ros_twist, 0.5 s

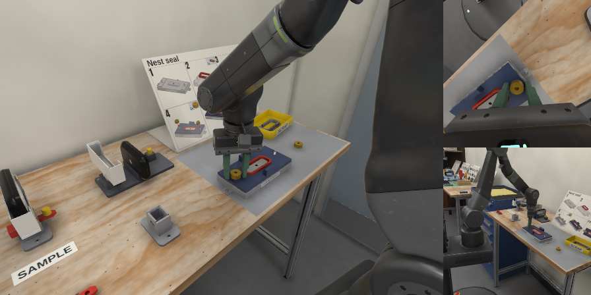R 462 34 47, 0 0 -100, 34 94 0, 34. Base. Camera 42 321 440, 73 -43 -53, -49 -87 2

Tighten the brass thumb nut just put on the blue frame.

twist: {linear: {x: -0.001, y: -0.001, z: -0.001}, angular: {x: -0.01, y: -0.01, z: 0.01}}
gripper: {position: 0.000}
cmd_vel: {linear: {x: 0.000, y: 0.000}, angular: {z: 0.000}}
